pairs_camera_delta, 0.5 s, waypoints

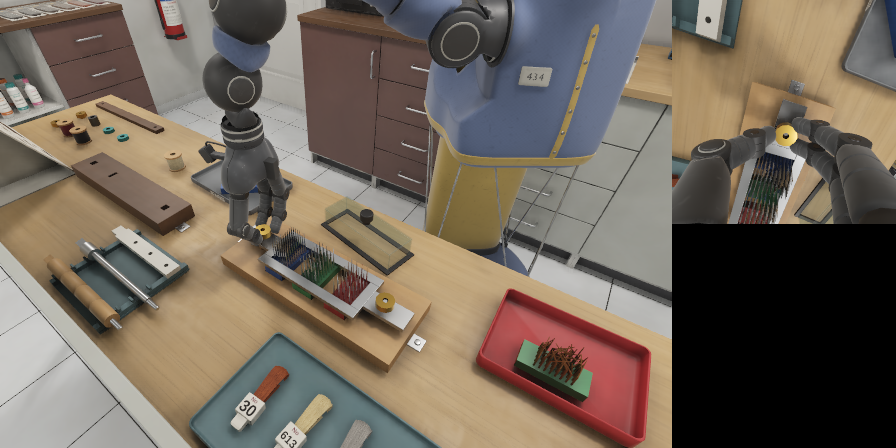R -134 8 663, 1 75 66, 39 -61 69, 17, tips 0 -21 176, 15 19 177, -15 19 177. Base. Camera 512, -1 -75 -66

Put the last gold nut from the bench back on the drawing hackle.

position x=-1 y=+0 z=+1 rotation rx=+0.5 ry=+27.6 rz=+23.9 grip=-15 thumb thumb_x=+0 thumb_y=+18 thumb_z=-8 index index_x=+0 index_y=-14 index_z=-5 middle middle_x=+0 middle_y=-13 middle_z=-5 | base forward=+0 left=+0 turn_left=+0.0
